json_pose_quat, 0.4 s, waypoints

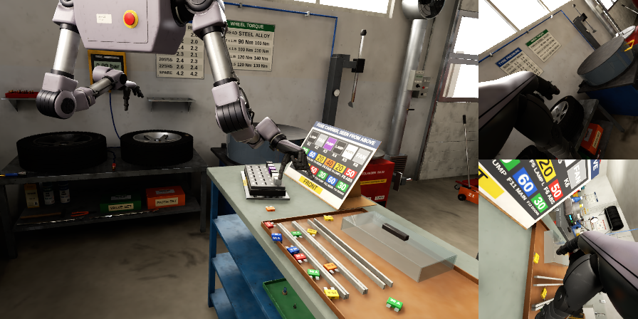R 171 -543 130, -59 -17 -79, 8 -98 16, 71, tips 15 -12 123, 26 103 125, 5 44 74, -11 40 66, -27 37 59. L 408 289 310, 47 8 -88, -88 10 -46, 96, tips 15 12 123, 26 -105 124, 5 -106 125, -16 -106 122, -40 -102 103. Base. Camera -909 -604 508, 92 24 -29, 27 -96 5
{"right": {"position": [0.171, -0.543, 0.130], "rotation": [0.087, 0.945, 0.013, -0.314], "gripper": 0.071, "thumb": [0.015, -0.012, 0.123], "index": [0.026, 0.103, 0.125], "middle": [0.005, 0.044, 0.074], "ring": [-0.011, 0.040, 0.066], "little": [-0.027, 0.037, 0.059]}, "left": {"position": [0.408, 0.289, 0.310], "rotation": [0.207, -0.657, 0.713, -0.134], "gripper": 0.096, "thumb": [0.015, 0.012, 0.123], "index": [0.026, -0.105, 0.124], "middle": [0.005, -0.106, 0.125], "ring": [-0.016, -0.106, 0.122], "little": [-0.040, -0.102, 0.103]}, "base": [0.000, 0.000, 0.000]}

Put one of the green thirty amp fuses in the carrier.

{"right": {"index": [0.026, 0.104, 0.125]}, "left": {"position": [0.408, 0.288, 0.310], "rotation": [0.207, -0.657, 0.712, -0.135]}, "base": [-0.049, -0.102, -0.159]}
